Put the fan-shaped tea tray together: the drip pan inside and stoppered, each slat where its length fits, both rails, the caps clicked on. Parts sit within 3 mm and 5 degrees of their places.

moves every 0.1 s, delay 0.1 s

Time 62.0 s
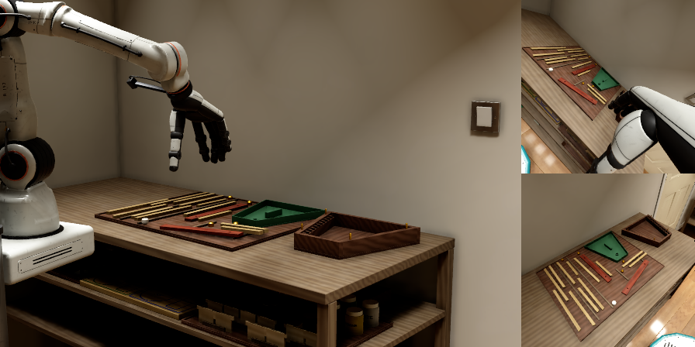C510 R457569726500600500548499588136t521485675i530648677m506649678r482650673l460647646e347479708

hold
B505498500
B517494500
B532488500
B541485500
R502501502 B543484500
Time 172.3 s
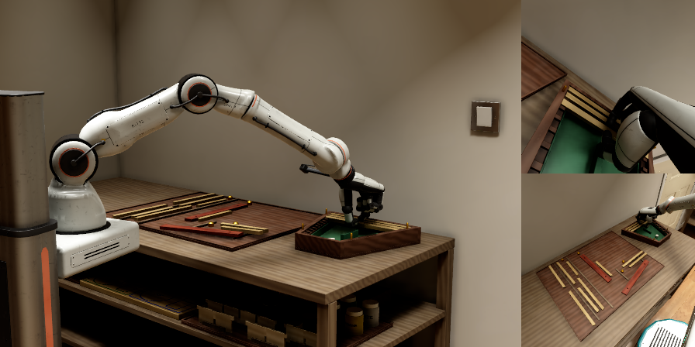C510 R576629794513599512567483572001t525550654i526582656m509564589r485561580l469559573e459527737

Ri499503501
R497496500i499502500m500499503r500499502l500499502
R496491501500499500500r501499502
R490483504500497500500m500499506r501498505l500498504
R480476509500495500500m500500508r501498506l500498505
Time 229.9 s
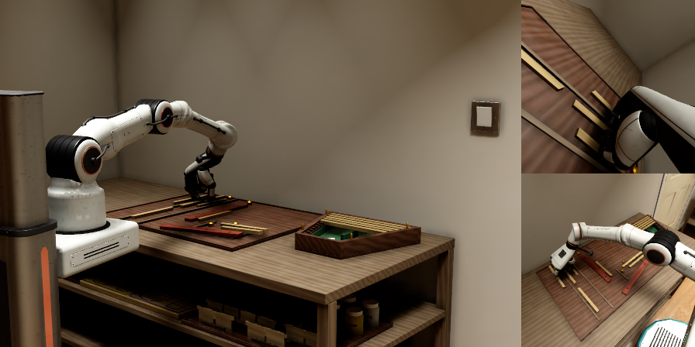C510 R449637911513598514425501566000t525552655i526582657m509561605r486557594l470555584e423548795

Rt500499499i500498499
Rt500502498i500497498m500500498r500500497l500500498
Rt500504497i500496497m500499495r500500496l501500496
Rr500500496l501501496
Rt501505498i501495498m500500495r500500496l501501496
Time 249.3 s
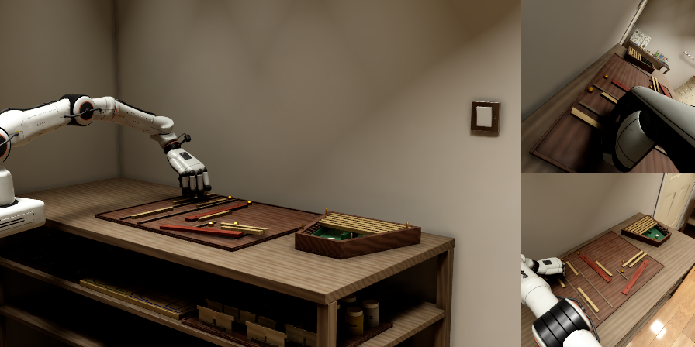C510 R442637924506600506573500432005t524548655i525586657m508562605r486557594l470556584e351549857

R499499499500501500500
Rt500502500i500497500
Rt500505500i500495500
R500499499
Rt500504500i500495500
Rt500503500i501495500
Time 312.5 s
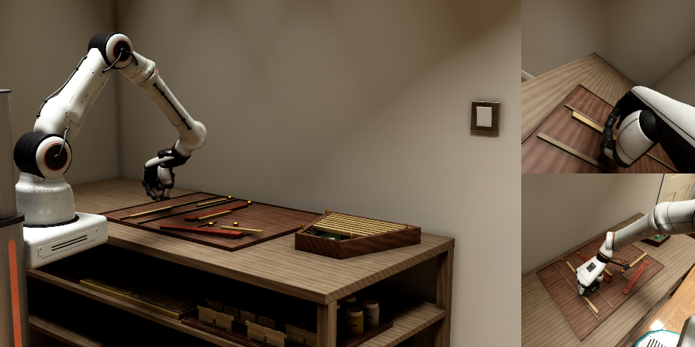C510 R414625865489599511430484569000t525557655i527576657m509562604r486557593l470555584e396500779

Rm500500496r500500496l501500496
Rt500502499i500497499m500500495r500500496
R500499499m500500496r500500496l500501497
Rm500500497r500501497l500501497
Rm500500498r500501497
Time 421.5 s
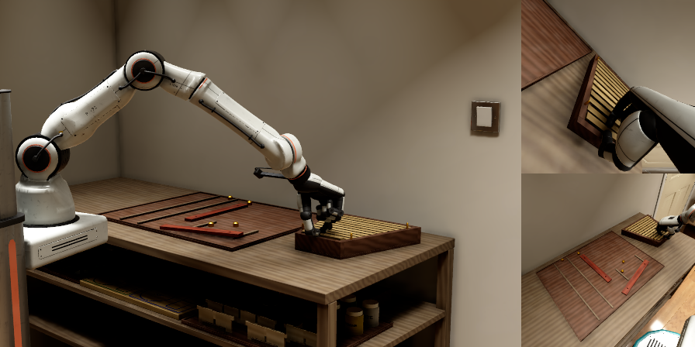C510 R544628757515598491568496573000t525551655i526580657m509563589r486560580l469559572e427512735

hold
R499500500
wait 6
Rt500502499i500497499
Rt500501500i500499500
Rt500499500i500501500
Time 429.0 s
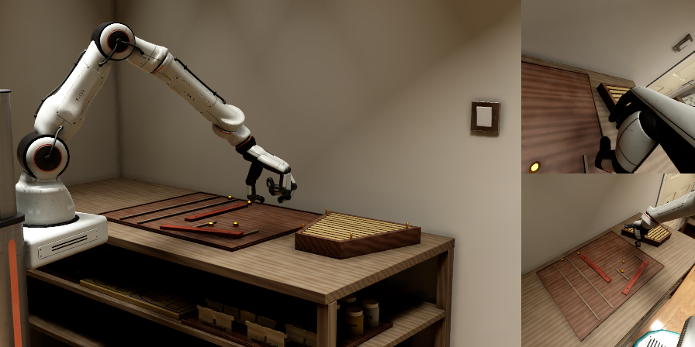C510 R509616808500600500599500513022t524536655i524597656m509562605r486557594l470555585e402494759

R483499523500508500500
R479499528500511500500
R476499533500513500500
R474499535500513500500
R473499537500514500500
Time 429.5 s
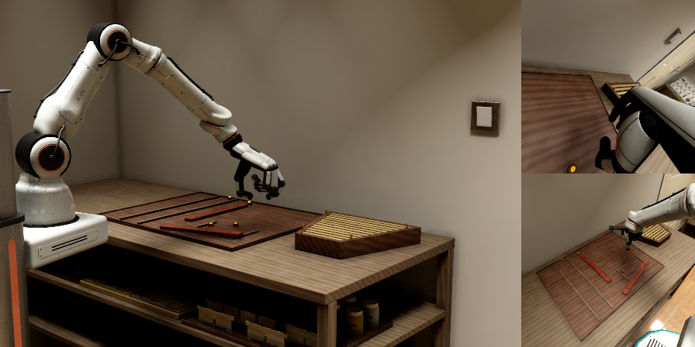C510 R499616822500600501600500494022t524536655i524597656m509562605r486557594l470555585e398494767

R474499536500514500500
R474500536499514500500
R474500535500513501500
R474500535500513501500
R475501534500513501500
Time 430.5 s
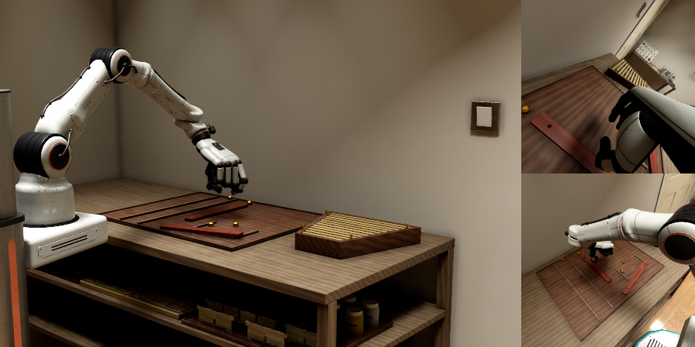C510 R471622862501600500582500443022t524536655i524597656m509562605r486557594l470555585e393513796

R490526514501505500500
R496517506501502500500
R499509501
R500503499
hold
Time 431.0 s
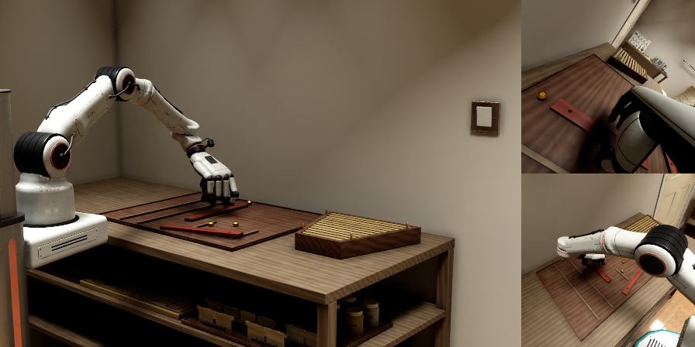C510 R466634870500600500576499435022t524536655i524597656m509562605r486557594l470555585e394525805

hold
hold
hold
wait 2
R501499498
hold
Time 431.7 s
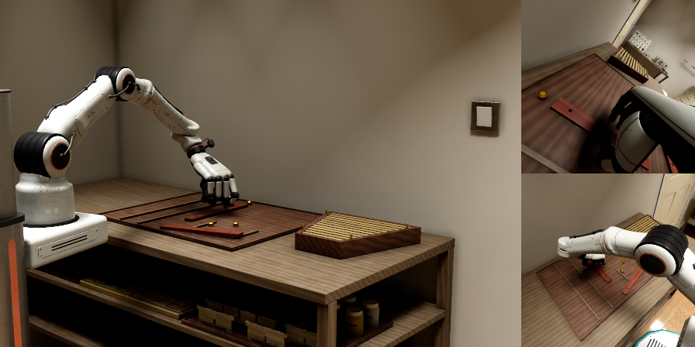C510 R466634870500600500576500436022t524536655i524597656m509562605r486557594l470555585e394525805

hold
hold
R499503499
R499507499
R499509499
R499507499
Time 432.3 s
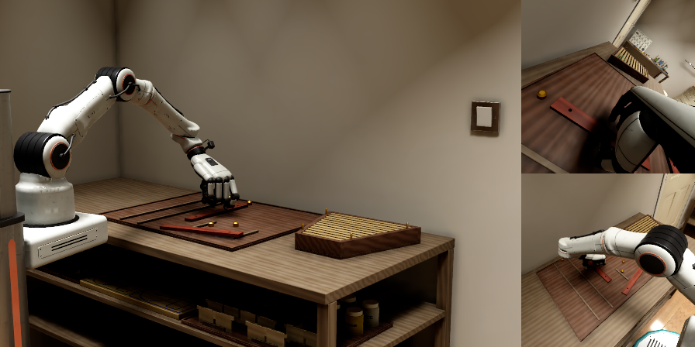C510 R466635870500600500576500436022t524536655i524597656m509562605r486557594l470555585e394525805

R499505499
R499503499
hold
R500500499
hold
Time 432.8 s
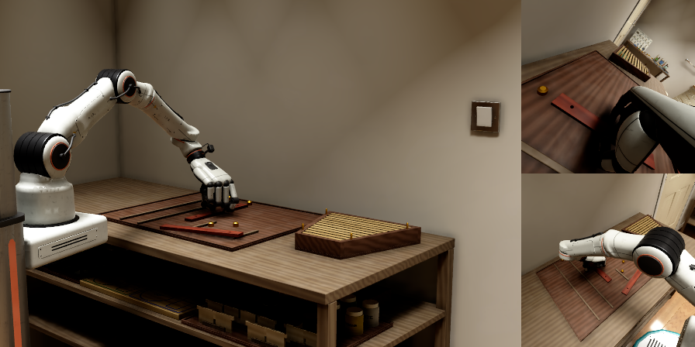C510 R466638870500600500576500436022t524536655i524597656m509562605r486557594l470555585e394526806

hold
hold
Rt501509500i501495500
R499499499
Rt500507500
Rt499496500i500495500
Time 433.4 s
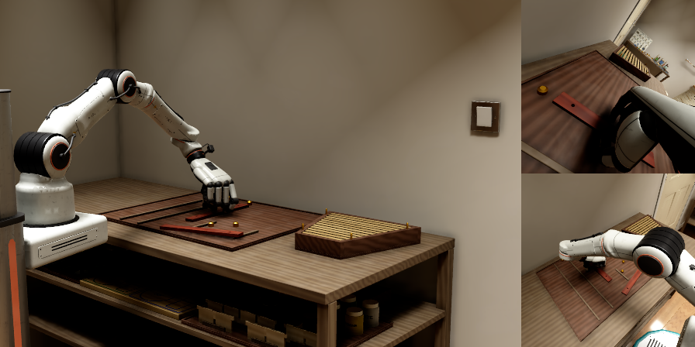C510 R466638870500600500576500436013t525543655i525593656m509562605r486557594l470555585e394527806

Rt500496499i500499499r500500499
R500500499t500500499i500497499m500500497r500501497l500501498
Rt501507498i501494498m500499495r500500496l501501496
Rr500500496
Rt500503500i500497500m500500495r500500496l501501496
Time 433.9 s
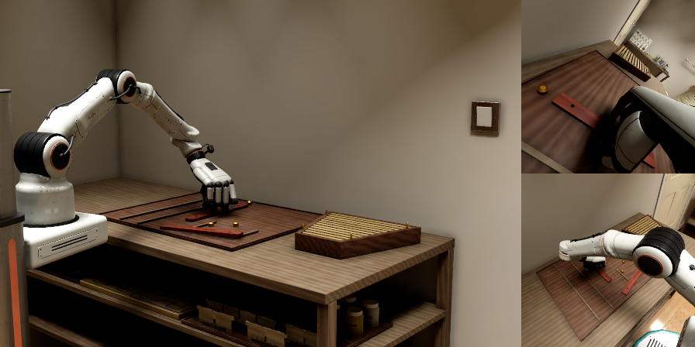C510 R466639870500600500576500436012t524542654i525590656m509561602r486557591l470556582e394527806

Rt500503499m500500495r500500496l501501497
Rt500504499r500501496l500501497
Rm500501497r500501497l500501497
hold
hold
Ri501496499m500500501r500501500l501500501
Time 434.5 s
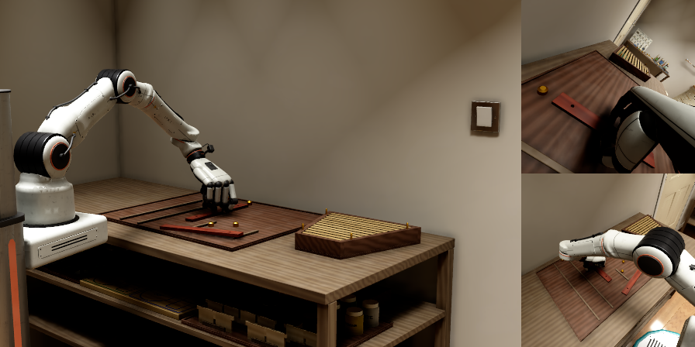C510 R466638870500600500576500436012t524542654i525590656m509562595r486558585l469558576e394527806

hold
hold
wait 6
R500496499
R500491498
R503483496
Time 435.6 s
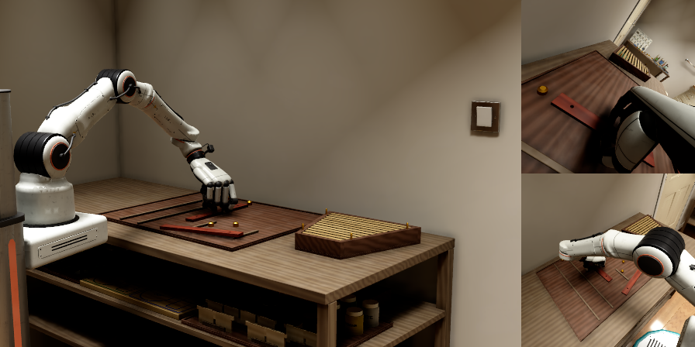C510 R466638870500600500576500436012t524542655i525589656m509562596r486558585l470558577e394526806

R508475492500499501500t501505498i501495498m500500499
R517471484500498501500t501506498m500501498r499501498l500500499
R525471477500498500500t501507498i501494497m500501497r499501497l500500498
R530472472500497500500
R533473469500496500500t501508497i501493497m500501497r500501497l500501497
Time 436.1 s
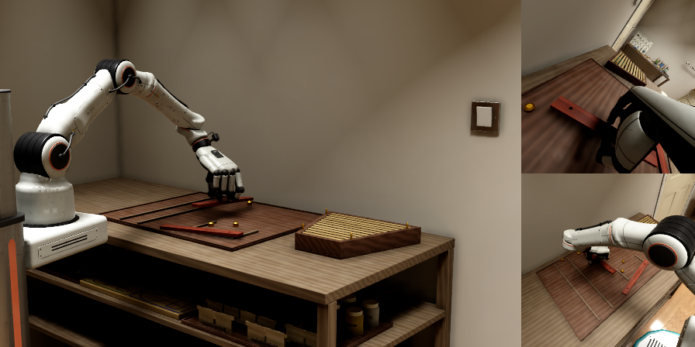C510 R471627865500600500578500437012t525542655i525589657m509563594r486559584l469558576e396518799

R535476467499497500500
R536480466499497500500m500500497r500502498
R536488466500496500500
R537493465500496500500
R537497465499497499500
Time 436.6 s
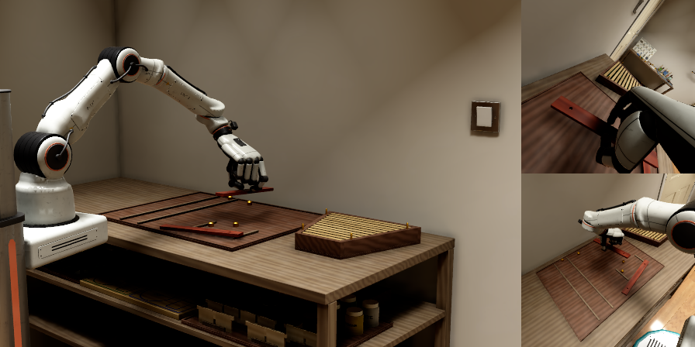C510 R492615846499600500582501443013t525542655i525589657m509564590r486561580l469559573e401510788

R537498465499497499500
R536499466500496499500
R537499466500496499500
R537499466500496499500
R536499466500496499500
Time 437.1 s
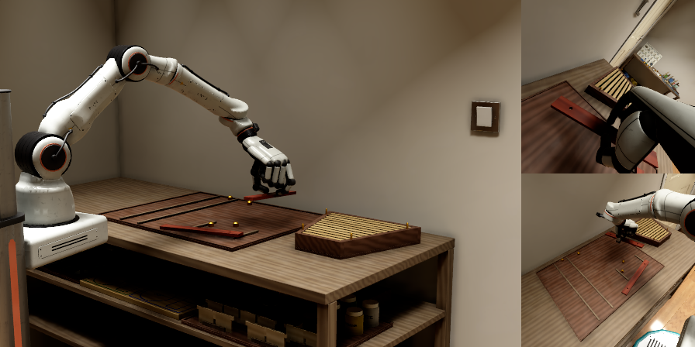C510 R510614829498600499586501449013t525542655i525589657m509563590r486561580l469559573e409509779

R536499465500497499500
R536499466500497499500
R536499466500496499500
R535499468500496499500
R529499473
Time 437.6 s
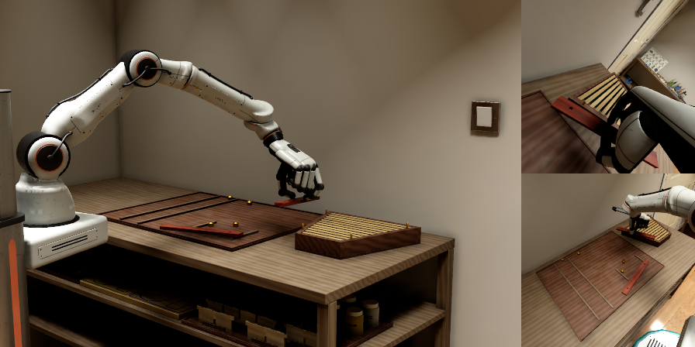C510 R533615808498600499590501456013t525542655i525589657m509563590r486561580l469559573e418512771

R522501479500498499500
R512504488
R504508494
R500508499
R499507500
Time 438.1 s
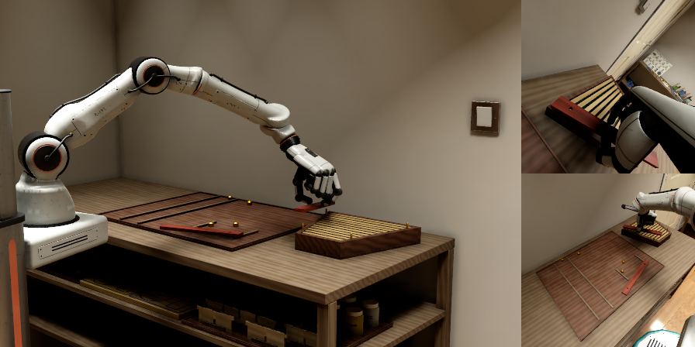C510 R543617798498600499591501459013t525542655i525589657m509563590r486561580l469559573e424517767

hold
hold
R499498500
hold
hold
hold
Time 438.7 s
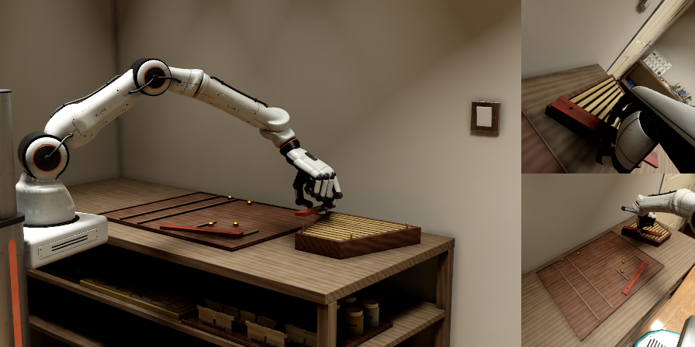C510 R544619798499600499591501459013t525542655i525589657m509563590r486561580l469559573e424518767

hold
hold
R498498500
R497498500
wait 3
R499499500501500499500
R498500500503500498500
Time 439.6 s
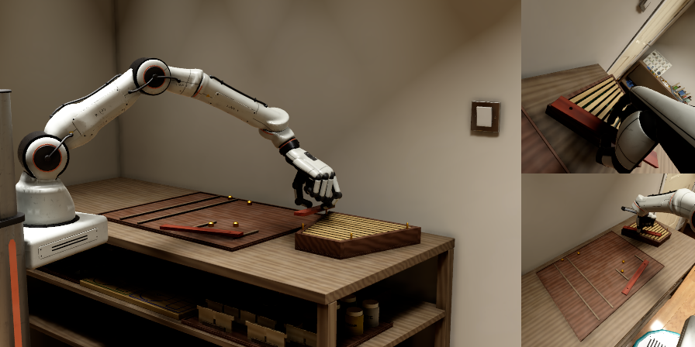C510 R543619798499600499591500459013t525542655i525589657m509563590r486561580l469559573e424517767

R497501499505500497500
R497502499505500496500
R498502500504500497500
R498503500
R499504499
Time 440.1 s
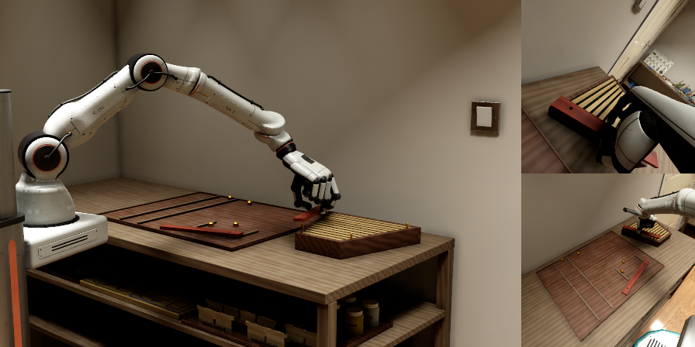C510 R543620799504600505591499459013t525542655i525589657m509563590r486561580l469559573e423514765

R498504499
R498504499
R499504500500500499500
R499505500
R498505500
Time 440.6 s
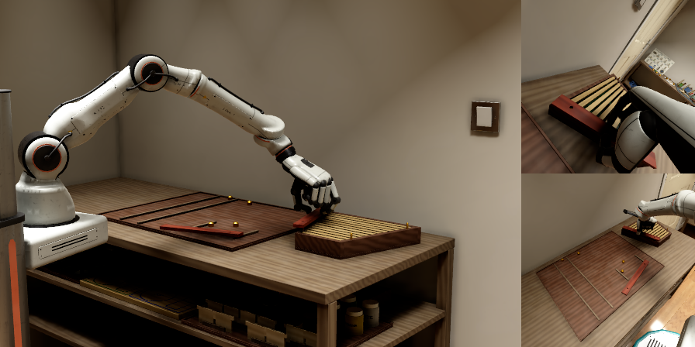C510 R543623799504600506591498459012t525542655i525589657m509563590r486561580l469559573e423515765

R498504500
R499504500
R499504499
R499504499
R498503500
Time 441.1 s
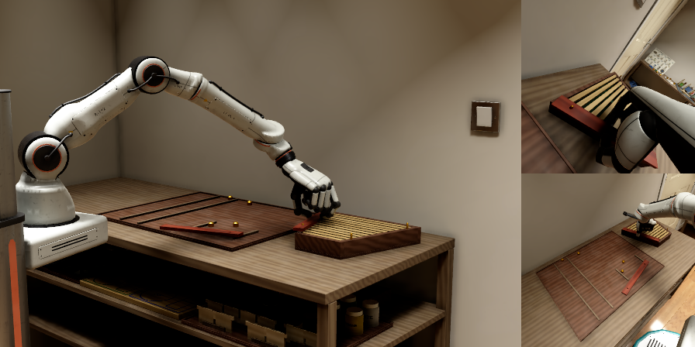C510 R543627799504600506591498459012t525542655i525589657m509563590r486561580l469559573e424516766

R499498500
hold
hold
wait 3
Rt500506498i500494498r500500499l500500499
R498499499t500502499i500498499l500500499
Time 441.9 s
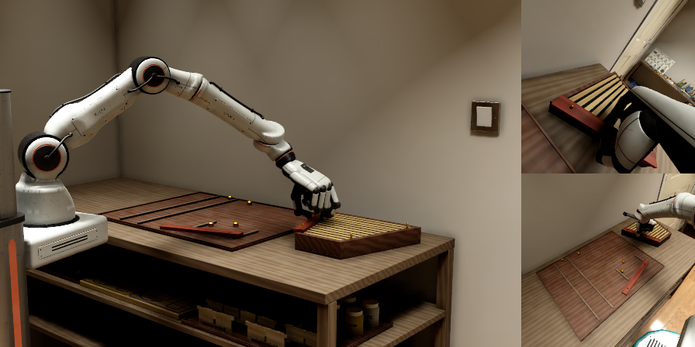C510 R543627799505600506591498459012t525543655i525589657m509563590r486561580l469559573e424517766

Rt500499500i500501500r500500501l500500501
R499499499t500498500r500500501l500500501
Rt500497500i500503500
Rt500497500i500504500m500500501
Rt499495500i499506500m500499507r500500504l501500503
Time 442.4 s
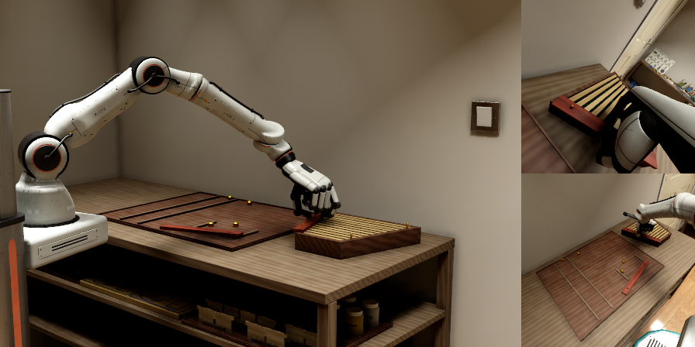C510 R543627799505600506591498459015t525541655i525591657m509563590r486561581l468559573e424516766

Rm500498510r500500506l502497507
Rm500498510r500500506l501498504
Rm499500508r500497508l502497505
Rm499501505r500497505l501498504
Rm500501503r500498505
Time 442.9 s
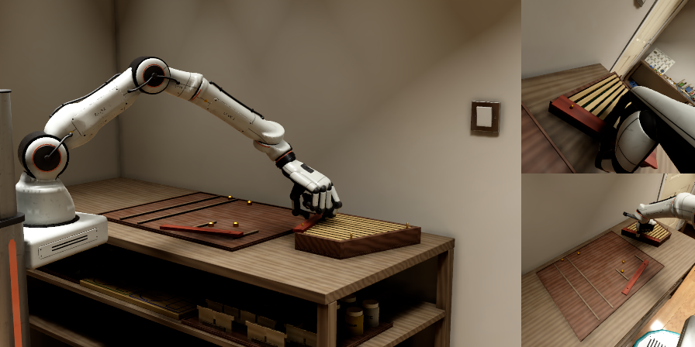C510 R543627799505600506591498459022t524536655i524597657m509561601r486560587l469557579e424517766

R498498500m500500502l500500502
R497494500l500501502
R496488500500502500500
R490481500500505500500
R483478501500509500500
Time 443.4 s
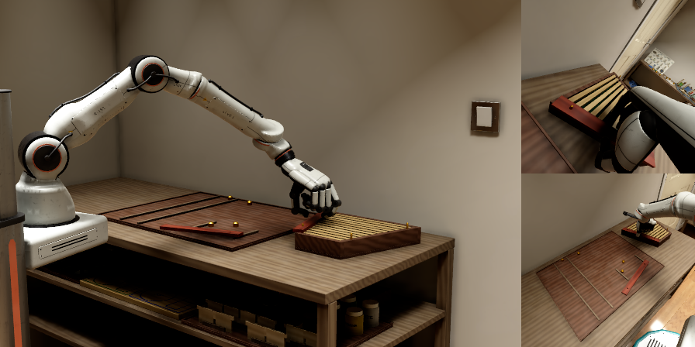C510 R542625799505600506591498458022t524536655i524597657m509562605r486558593l470555584e423515766

R474482501500513500500
R468490501499516501500
R466496501499518501500
R465499502499519501500
R465500502499518501500
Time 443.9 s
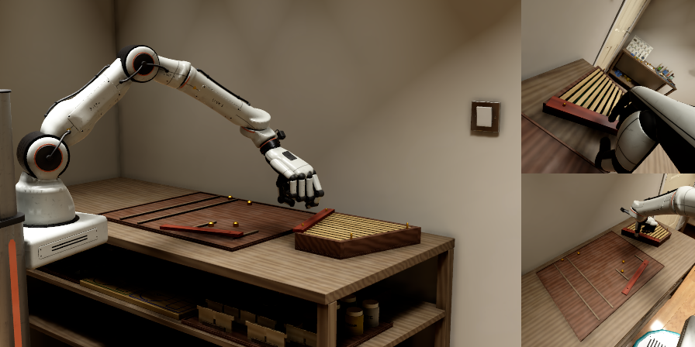C510 R531618799506600505580498439022t524536655i524597657m509562605r486558593l470555584e416508768

R465499502499518502500
R465499501499518502500
R464500501500519502500
R465500501500519502500
R466500502499518502500
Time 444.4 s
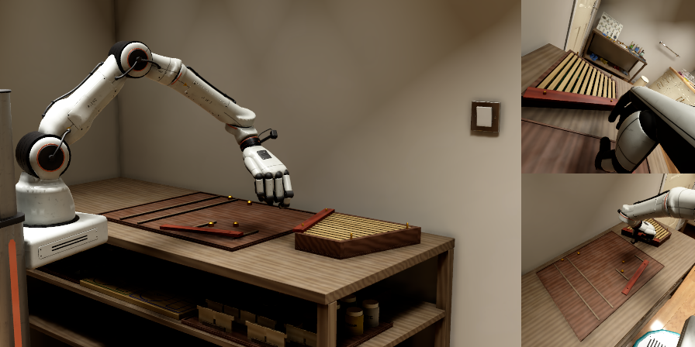C510 R511618800506600503551499414022t524536655i524597657m509562605r486558593l470555584e410506773

R466500501499518502500
R465500501500518501500
R465499501500518501500
R465500501500518502500
R466500501500519502500
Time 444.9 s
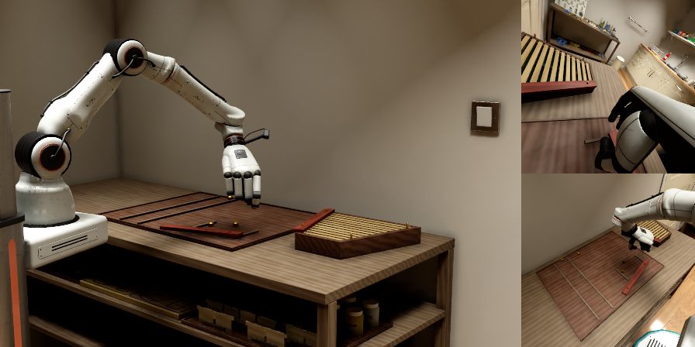C510 R492618801506600501519499402022t524536655i524597657m509562605r486558593l470555584e407505776

R465500501500519502500
R465500501500518502500
R465500501500518502500
R465502501500519501500
R466505501501518501500
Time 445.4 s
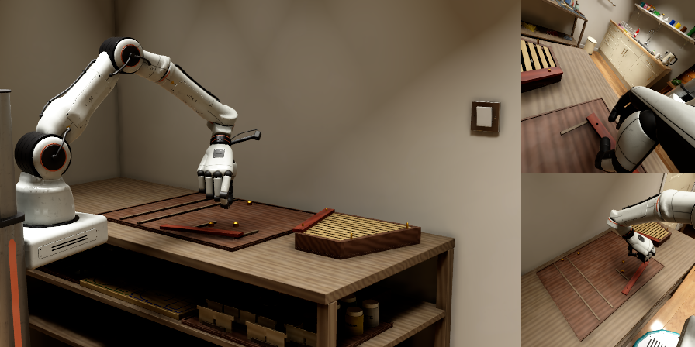C510 R474618802505600499485500401022t524536655i524597657m509562605r486558593l470555584e404503777

R467512501501517502500
R470519500500516502500
R477526500500513501500
R484527500501509501500
R491520499
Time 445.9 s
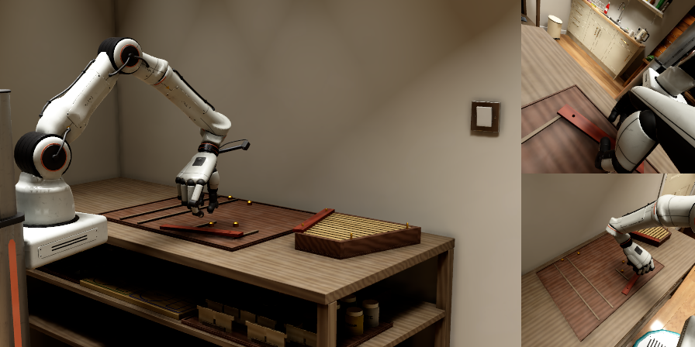C510 R458626803504600498456500410022t524536655i524597657m509562605r486558593l470555584e403504778

R496512499
R499504499
hold
hold
hold
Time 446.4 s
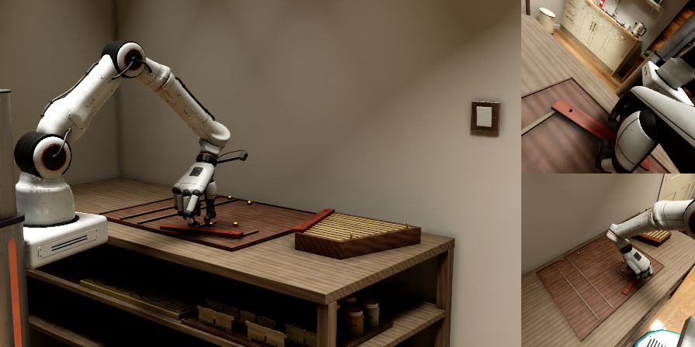C510 R456633803503600499453500412022t524536655i524597657m509562605r486558593l470555584e405506780

hold
hold
hold
R500500499
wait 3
R499503500500501500500
R499507501
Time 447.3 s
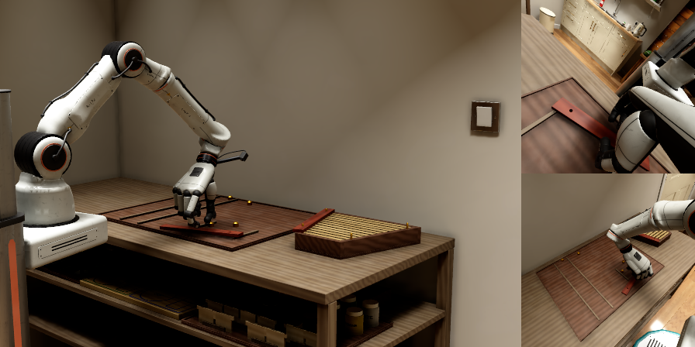C510 R456633803503600499453500412022t524536655i524597657m509562605r486558593l470555584e405506780

R499509501500501500500
R499508500
R500506499
R500503499
hold
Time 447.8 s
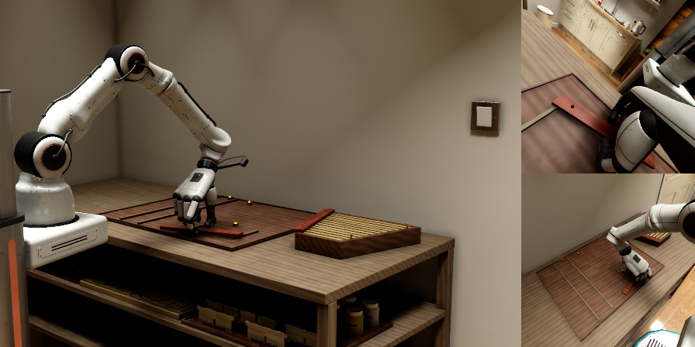C510 R456637803503600499452500412022t524536655i524597657m509562605r486558593l470555584e407509781

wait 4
Rt501506500i501495500
hold
Ri500495500
Ri500495500
Ri500495500
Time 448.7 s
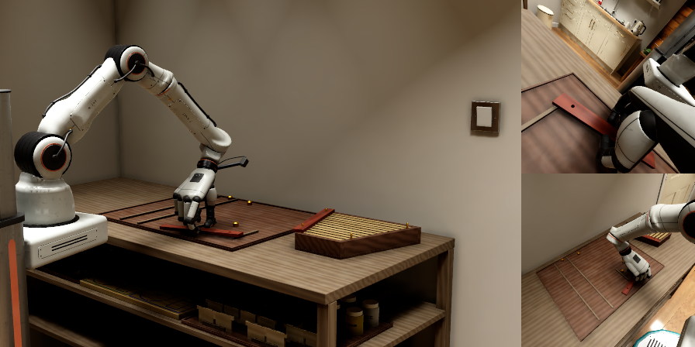C510 R456637804503600499452500412014t525541655i525592657m509562605r486558593l470555584e407509781

Rt499497499i500499499
Rt499500499i500498498m500500499r500500499l501500499
Rt500504498i501496497m500500496r500500496l501501496
R499500499t501507498i501492497m500500495
Rt501503500i501496500m500500495r500500496l501501496
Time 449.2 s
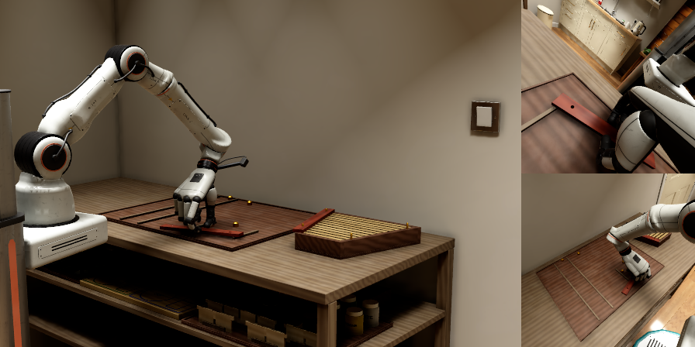C510 R456637804503600499452500412013t524541654i525589656m509562604r486558592l470556583e407509781

Rm500500495r500500496l500501497
Rt500504499i500496499m500500496r500500496l500501497
Rt500506498i500495498m500500496r500501496l500501497
Rm500501497l500501497
Rt501506498m500501497r499501497
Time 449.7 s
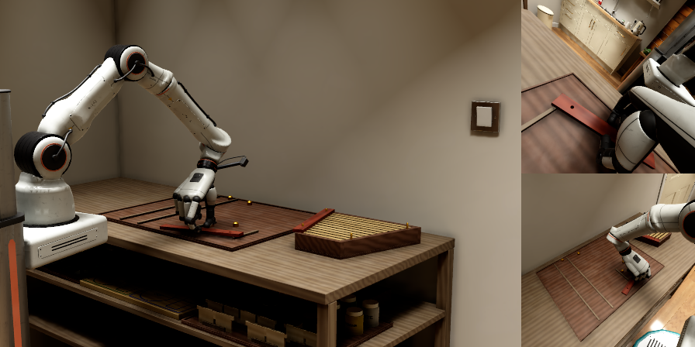C510 R456637803503600499452500412013t524541654i525588656m509562596r486558585l470558577e407509781

R499498500
R499495499t501507498i501493498m500501497r499501498l500501498
R502488499t501508498m500501497r500502498
R506480499500498500500
R515474499500495500500t501508497i501493497m500500498r500502498l500500499
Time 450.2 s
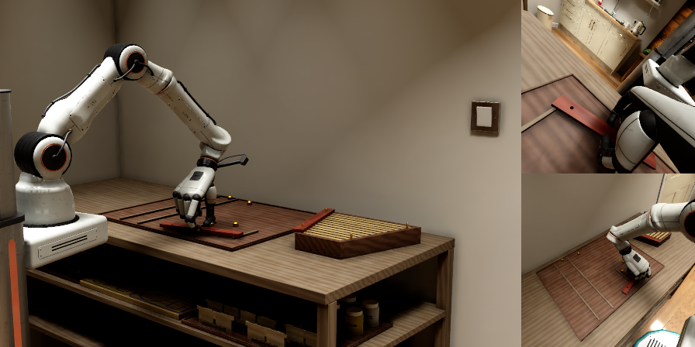C510 R456635803503600499452500412013t524541655i525588657m509563591r486559582l469559574e406508781

R526472498500491500500
R535473498500488501500
R540475498500486501500
R542477498500484500500
R544480497500484500500
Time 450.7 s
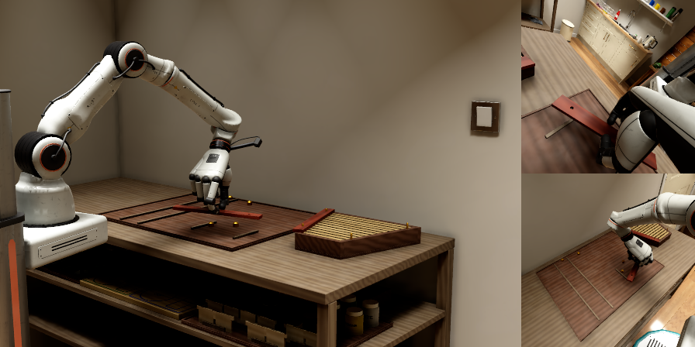C510 R471621803501600500469500405013t524541655i525588657m509563589r486561580l468559573e407506778

R547485497500483500500
R549491497500482500500
R549496498500482500500
R549498498500482499500
R550500498500482499500
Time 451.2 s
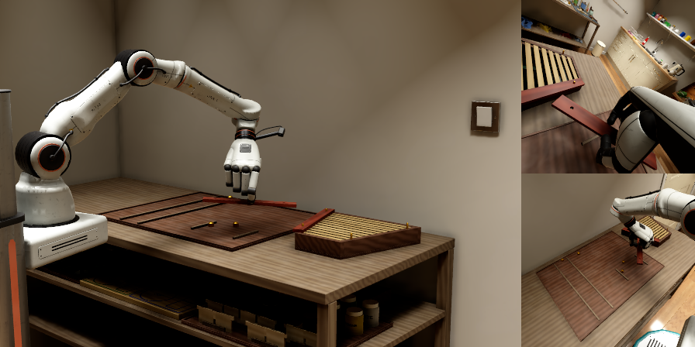C510 R497614801499600500500500400013t524541655i525588657m509563589r486561580l468559573e414513777

R550500498500482499500
R550500497500481499500
R550499498501481499500
R548499498501482499500
R543499498500484499500
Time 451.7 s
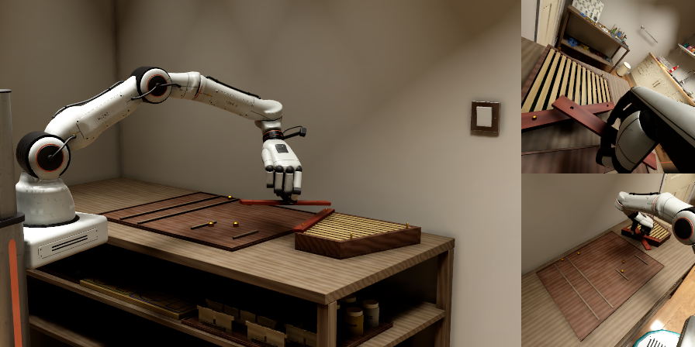C510 R521614800497600499531500405013t524541655i525588657m509563589r486561580l468559573e424525777

R534499499500487498500
R523499500501491498500
R513499500501495498500
hold
hold
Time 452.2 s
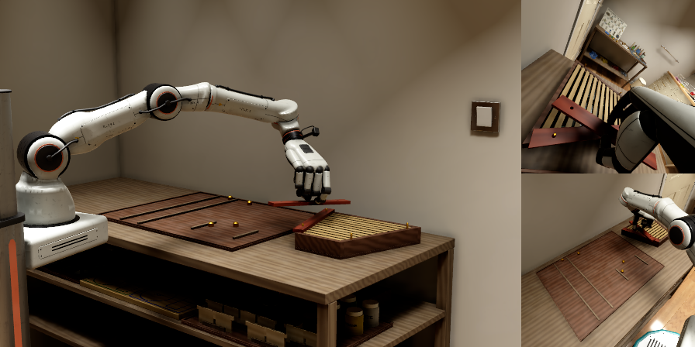C510 R540614799497600498553500415013t524541655i525588657m509563589r486561580l468559573e430536776

hold
hold
hold
hold
R498498500
hold
